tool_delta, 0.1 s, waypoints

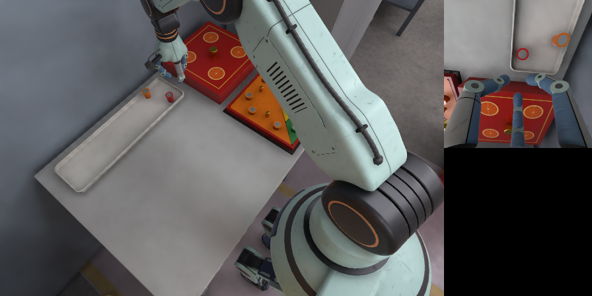R -156 640 612, 0 100 0, -47 0 88, 34, tips 0 -25 147, 21 12 147, -21 12 147. Base. Camera 1514, -1 88 47, 100 1 0

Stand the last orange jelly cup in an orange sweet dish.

R571531500500500499501i500500500m500500500 B500500500
